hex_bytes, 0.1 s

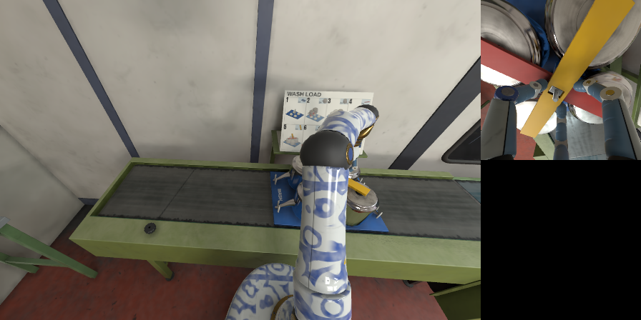R 394 525 503, 0 100 0, 76 0 65, 46, tips 0 -32 146, 26 16 146, -26 16 146. Base. Camera 705, 0 68 74, 100 0 0

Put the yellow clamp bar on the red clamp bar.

800800800808801800B188007F380D80D80D80D80081980D800800800
